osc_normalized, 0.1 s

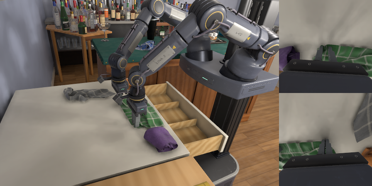R 587 -80 793, -3 0 -100, 0 -100 0, 2. L 576 103 793, 0 0 -100, 0 -100 0, 18. Base. Camera 837 680 1301, -37 -79 -49, -91 41 4

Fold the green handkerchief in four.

[0.000, 0.003, 0.000, 0.000, 0.000, 0.000, 0.95, 0.000, 0.000, 0.000, 0.000, 0.000, 0.000, 0.79, 0.000, 0.000, 0.000]
